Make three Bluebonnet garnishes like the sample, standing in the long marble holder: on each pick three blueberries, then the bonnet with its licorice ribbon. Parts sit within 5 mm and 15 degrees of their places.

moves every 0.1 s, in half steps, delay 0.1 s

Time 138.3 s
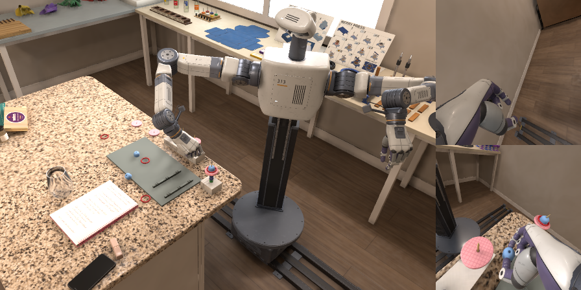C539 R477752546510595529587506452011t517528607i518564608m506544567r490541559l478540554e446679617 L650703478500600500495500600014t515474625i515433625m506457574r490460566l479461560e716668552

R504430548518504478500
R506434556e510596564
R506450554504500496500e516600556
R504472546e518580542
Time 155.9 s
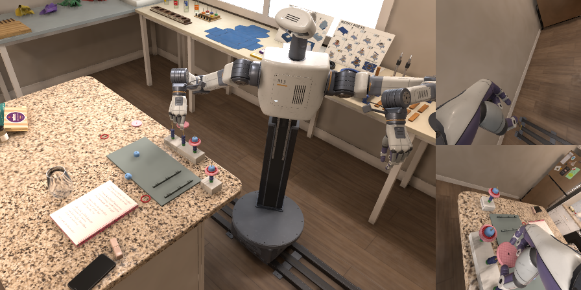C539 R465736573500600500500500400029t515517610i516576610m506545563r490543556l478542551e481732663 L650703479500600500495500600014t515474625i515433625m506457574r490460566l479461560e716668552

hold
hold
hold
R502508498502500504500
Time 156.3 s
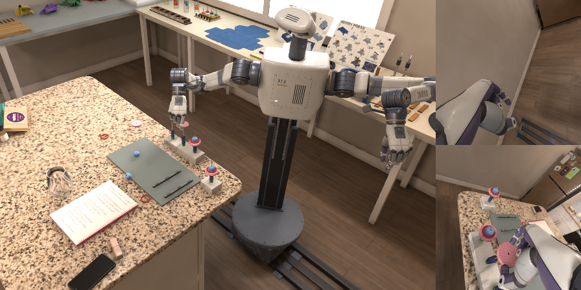C539 R464736574500600500500500400029t515517610i516576610m506545563r490543556l478542551e482732663 L650703479500600500495500600014t515474625i515433625m506457574r490460566l479461560e716668552

R502518496504500508500
R502530498t500501500
R502536500
R502540500
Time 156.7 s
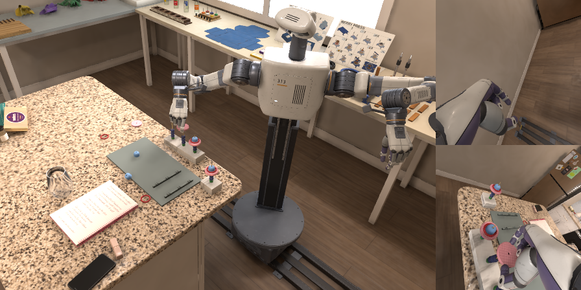C539 R464739573497600502499502400029t515517610i516576610m506545563r490543556l478542551e482732663 L650703479500600500495500600014t515474625i515433625m506457574r490460566l479461560e716668552

R500542500
R500540500
R500536500
R500524500t500501500i500499500
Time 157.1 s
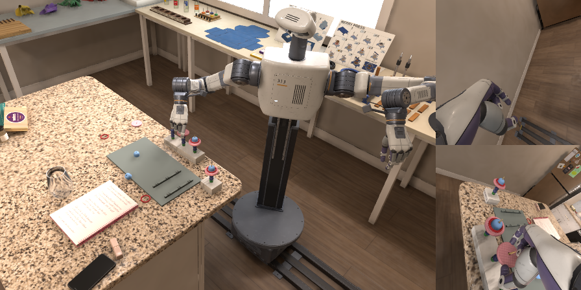C539 R465747573497600502500502400029t515517610i516576610m506545563r490543556l478542551e487735665 L650703479500600500495500600014t515474625i515433625m506457574r490460566l479461560e716668552

R500512500t500499502i500501502
Rt499497506i500503506
Rt499497506i500504507
Rt500498504m500500501
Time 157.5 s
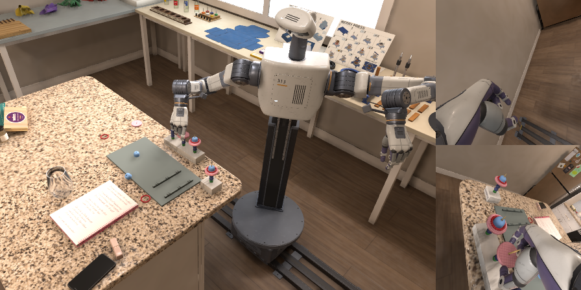C539 R465750573497600501500501400033t514515614i516579615m506545563r490543556l478542551e489736666 L650703479500600500495500600014t515474625i515433625m506457574r490460566l479461560e716668552

Rt501497502i500503502m500499505r500499502l500499501
Rt501496501i499503500m500499506r500498506l501498505
R500488500i499503500m500500506r500499504l501499504
R500464500t500497500i499502500m500500506r500499506l501499506
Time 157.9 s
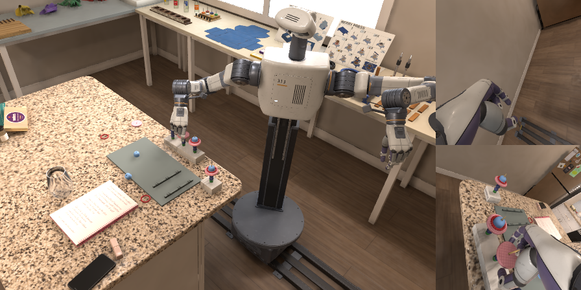C539 R465750573497600501499501400038t515511617i516583618m506544568r490541560l478540554e489736666 L650703479500600500495500600014t515474625i515433625m506457574r490460566l479461560e716668552

R498444498t501508491i501490489m500499506r500499506l500499505
R494436498500498500500t501511489
R474446494502494500500t500506495i500497497
R446466488502490500500t500502497i500500498m500500499r500500499l501500499
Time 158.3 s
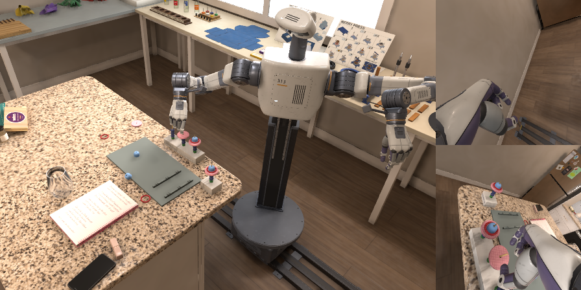C539 R464739573496600501500501400025t516519608i516574608m506543574r490540566l478539559e484733664 L650703479500600500495500600014t515474625i515433625m506457574r490460566l479461560e716668552

R416490481500484498500t500502498i500498498m500501500r499500500l501500500
R398510475498478498500i501495497m500500499e450470470
R390524475500474498500t501503498i501494498m500500497r500501498l500501498
R392536475500472498500t501503499r500500497l501500497
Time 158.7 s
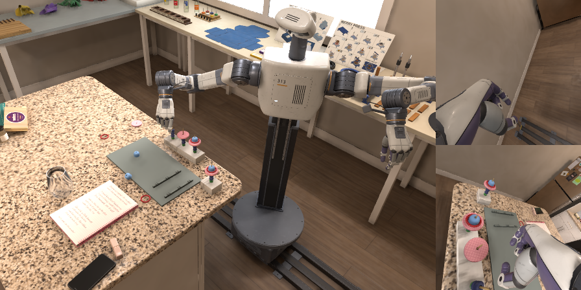C539 R448738569498600501512501401022t516521606i517572607m506543574r490540566l479539559e474728658 L650703479500600500495500600014t515474625i515433625m506457574r490460566l479461560e716668552

R394542475500470498500t501500501i500502501m500500501r500500501l500500501
R396548475498468500500m500500503r500500502l500500502
R398554477498470500500t500498501r500500502l500500502
R402560479498472500500
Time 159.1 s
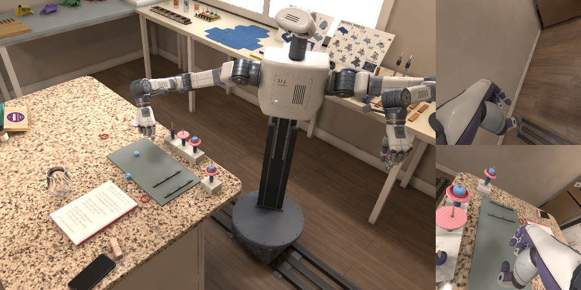C539 R427746564499600501532501405021t517522607i517572608m506543574r490540566l479539559e464721649 L650703479500600500495500600014t515474625i515433625m506457574r490460566l479461560e716668552

R412564481500476500500
R428568486500480500500
R450562492500486500500e474472458
R474550498498490502500e486486476
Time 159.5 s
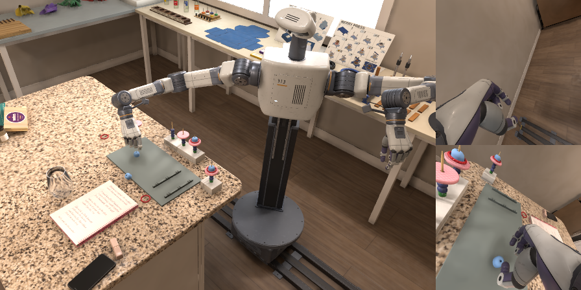C539 R412759561501600500547500412022t517521607i517573608m506543574r490540566l479539559e455714637 L650703479500600500495500600014t515474625i515433625m506457574r490460566l479461560e716668552

R490532502
R498516502
R500506502500500500500
hold
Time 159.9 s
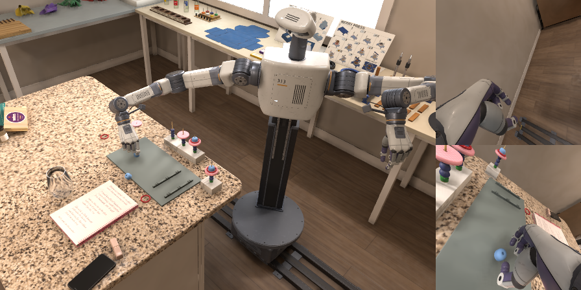C539 R409764561500600500550500413022t517521607i517573608m506543574r490540566l479539559e454713634 L650703479500600500495500600014t515474625i515433625m506457574r490460566l479461560e716668552

hold
R506514500
R510528502
R510534504
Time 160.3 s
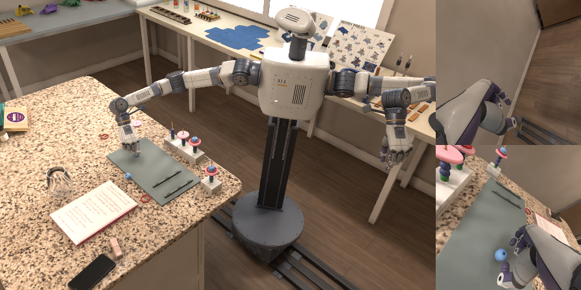C539 R410766561500600500550500413022t517521607i517573608m506543574r490540566l479539559e454713634 L650703479500600500495500600014t515474625i515433625m506457574r490460566l479461560e716668552

R502528502t500505500i500495500
R500518500
Ri500495500
R500502500t500502500i500495500
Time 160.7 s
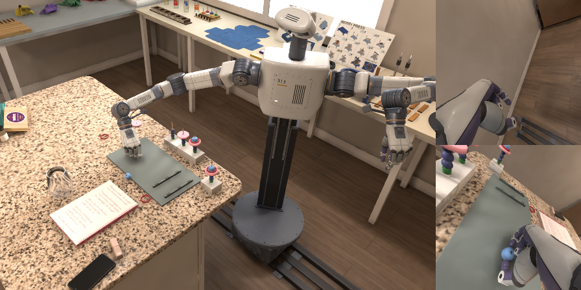C539 R411771561500600500550500413016t517525607i517568608m506543574r490540566l479539559e455716634 L650703479500600500495500600014t515474625i515433625m506457574r490460566l479461560e716668552

Rt500502500i500495500
Rt501502500i501495500
Rt500499499i500499499
R500500500t500501498i500498498m500500498r500500498l500500499
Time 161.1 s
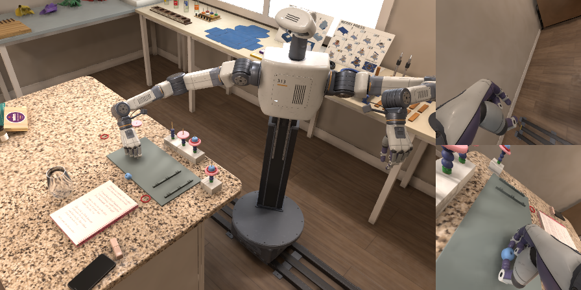C539 R411771561500600500550500413013t517526607i518564608m506543574r490540566l479539559e455716634 L650703479500600500495500600014t515474625i515433625m506457574r490460566l479461560e716668552

R500488500m500500497r500500497l500500497
R502468500t500503499i500497499m500500497r500500497
R512444502m500500497r500500497l501501497
R528426506m500500497r500500497
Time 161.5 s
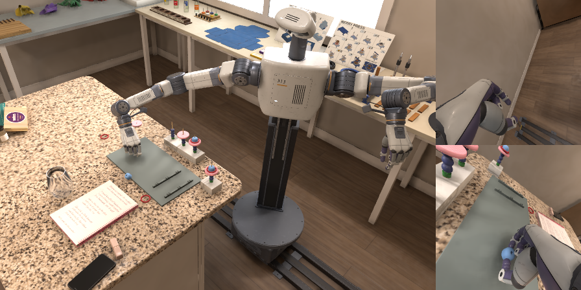C539 R411767561500600500550500413012t517527606i518564607m506544571r490540563l478539557e455715635 L650703479500600500495500600014t515474625i515433625m506457574r490460566l479461560e716668552

R550416510m500500497r500501498l500501498
R568418514m500500497r500501498
R582428519
R590436521e530520544
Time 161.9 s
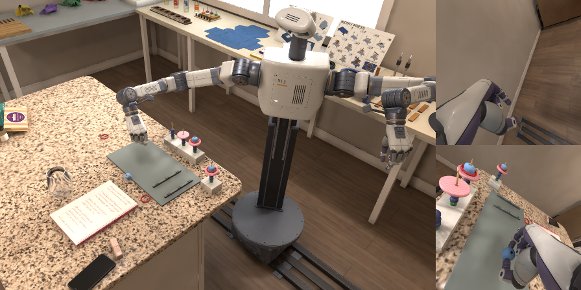C539 R421752563499600500550500413012t517527606i518564607m506544567r490541560l478540554e457716642 L650703479500600500495500600014t515474625i515433625m506457574r490460566l479461560e716668552

R596444521
R600450521
R604456521
R606462521
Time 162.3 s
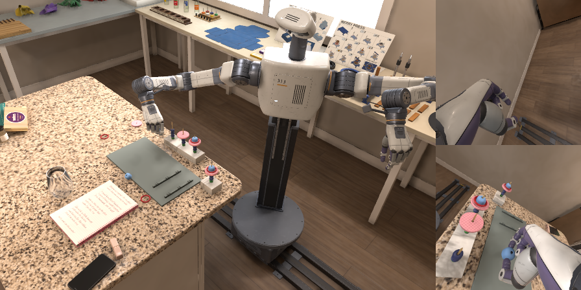C539 R439741568499600500549500413012t517527606i518564607m506544567r490541560l478540554e464721650 L650703479500600500495500600014t515474625i515433625m506457574r490460566l479461560e716668552

R600470521
R592478519e530516526
R576488514
R556496510
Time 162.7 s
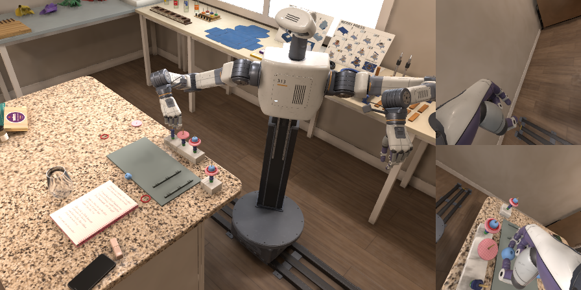C539 R458735572499600500549500413012t517527606i518564607m506544567r490541560l478540554e470725656 L650703479500600500495500600014t515474625i515433625m506457574r490460566l479461560e716668552

R534500506
hold
hold
hold
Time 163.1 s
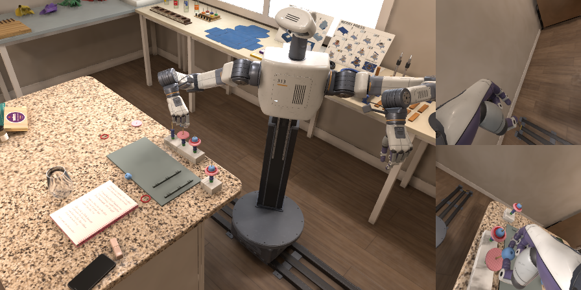C539 R464735573500600500550500413012t517527606i518564607m506544567r490541560l478540554e473727658 L650703479500600500495500600014t515474625i515433625m506457574r490460566l479461560e716668552

R500512500500500498500
R502524500
R502532500500500498500
R500530500
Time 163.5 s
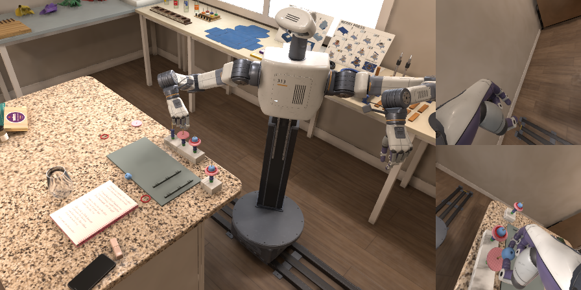C539 R464738573501600500550500413012t517527606i518564607m506544567r490541560l478540554e474728659 L650703479500600500495500600014t515474625i515433625m506457574r490460566l479461560e716668552

R500532500
R500534500
R500534500
R500530500t500501500r500501499
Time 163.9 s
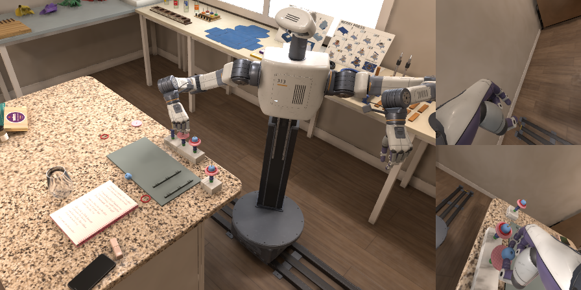C539 R465744573501600500550499413012t517527606i518564607m506544567r490541560l478540554e477730660 L650703479500600500495500600014t515474625i515433625m506457574r490460566l479461560e716668552

R500520500i500499500r500501500
Rt500499500i500501500r500499500
R500502500t500496501i500503500r500499500
Rt499494501i499505500
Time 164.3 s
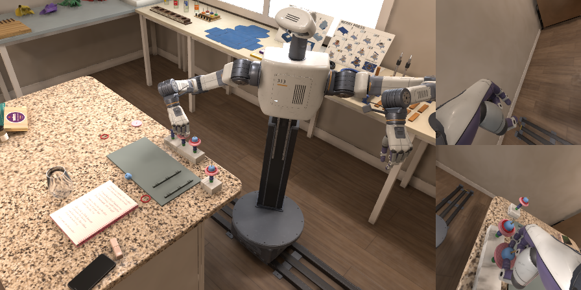C539 R465748573501600500550499413013t517527607i518565608m506544567r490541560l478540554e479731661 L650703479500600500495500600014t515474625i515433625m506457574r490460566l479461560e716668552

Rt499494500i499507500m500500503r500500502l500500502
Rt500498499m500500505r500499503l500500503
Rm500500506r500498503
R500488500r500499503
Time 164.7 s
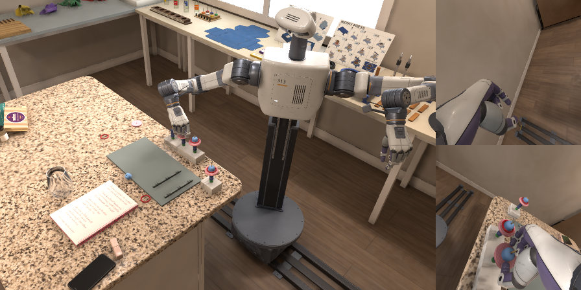C539 R465748573501600500550499413022t516521607i517572608m506543571r490540562l478540556e479731661 L650703479500600500495500600014t515474625i515433625m506457574r490460566l479461560e716668552

R500464500m500500502l500500502
R494448500500502500500t499493502i499507502m500500501
R484446504500504500500r500501502l501499502
R460460512500510500500t499494502
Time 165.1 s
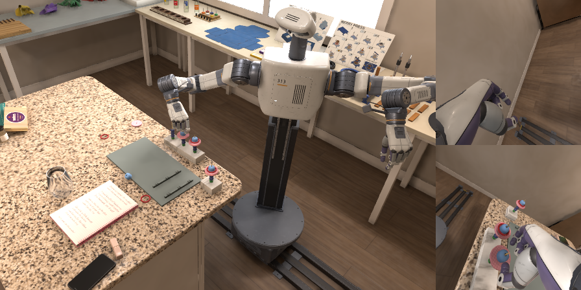C539 R464741573501600500549499413027t516518608i516576609m506543574r490539564l478540558e476730660 L650703479500600500495500600014t515474625i515433625m506457574r490460566l479461560e716668552

R430476520500518500500e486482498
R402492527502526500500i500501500
R388504531502532500500
R384512531500538500500
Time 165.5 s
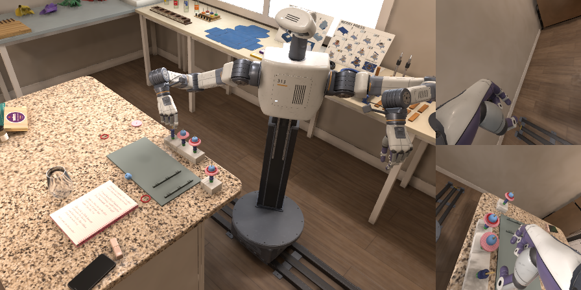C539 R450737577501600500537500407033t516514609i516580610m506543574r490540566l479539560e474727659 L650703479500600500495500600014t515474625i515433625m506457574r490460566l479461560e716668552

R388516529500540502500
R392520529500542502500
R396520527500542502500e494492500
R398522527500542502500
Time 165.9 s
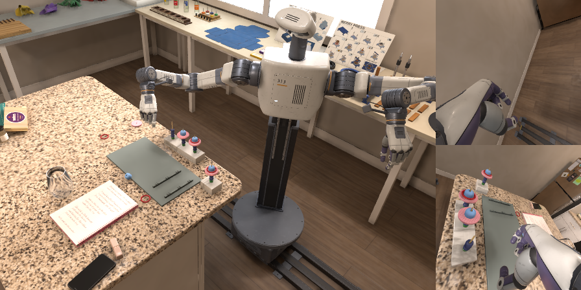C539 R428740583501600500511499401033t516514609i516580609m506543574r490540566l479539560e473726658 L650703479500600500495500600014t515474625i515433625m506457574r490460566l479461560e716668552

R402524527502542502500
R404526525502542502500
R406526525502542502500
R404528525500544502500
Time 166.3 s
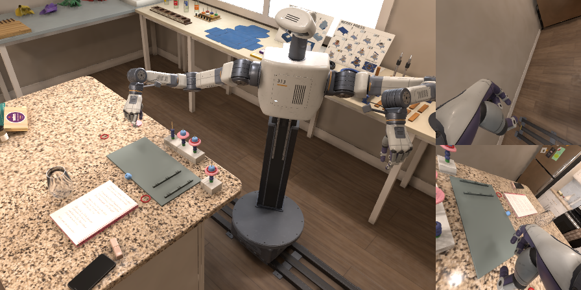C539 R409744587501600500484500401033t516514609i516580609m506543574r490540566l479539560e471725657 L650703479500600500495500600014t515474625i515433625m506457574r490460566l479461560e716668552

R402532525500544502500
R400534525500542502500
R396538525502542502500e474482476
R394542525502542502500e470478470
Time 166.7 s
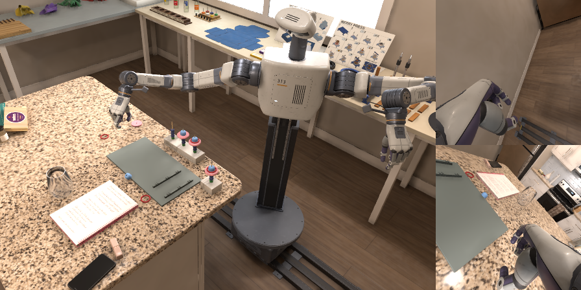C539 R390750592501600499457500410033t516514609i516580609m506543574r490540566l479539560e467723653 L650703479500600500495500600014t515474625i515433625m506457574r490460566l479461560e716668552

R394548525502540502500e466476462
R400552523500534504500e464478454
R410556521500528504500
R432552516502522504500
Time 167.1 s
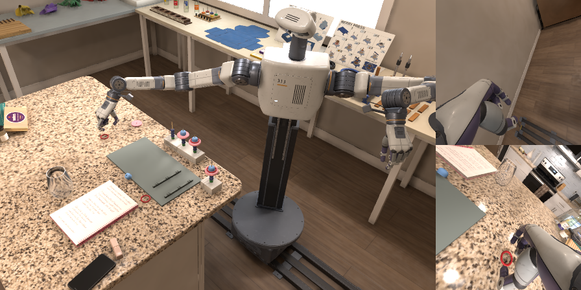C539 R370759597501600499436500423033t516514609i516580609m506543574r490540566l479539560e460719645 L650703479500600500495500600014t515474625i515433625m506457574r490460566l479461560e716668552

R458546508502516502500
R482532502
R494516500
hold
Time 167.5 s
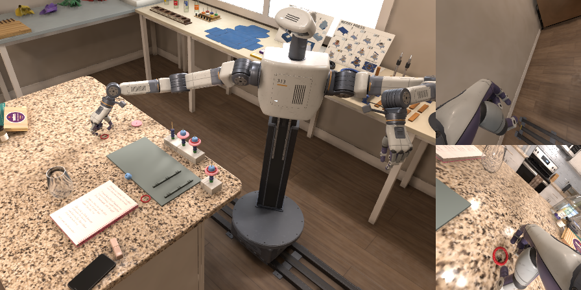C539 R363767599501600500429501429033t516514609i516580609m506543574r490540566l479539560e456717638 L650703479500600500495500600014t515474625i515433625m506457574r490460566l479461560e716668552

hold
hold
R504514498
R508524494
R508530496
